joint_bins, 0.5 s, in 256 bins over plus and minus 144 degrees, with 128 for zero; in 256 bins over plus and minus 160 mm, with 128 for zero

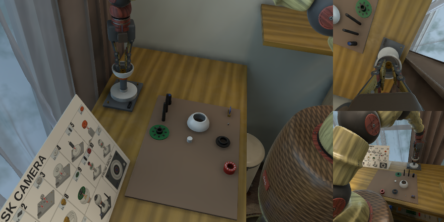R joints 31 50 18 53 0 59 -135, 700 -398 151, 0 0 -100, 97 25 0, 18. Torso joints 271. Camera 541 537 829, -2 -72 -69, -100 -4 6

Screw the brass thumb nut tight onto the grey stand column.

128 129 128 128 128 127 166 36 128
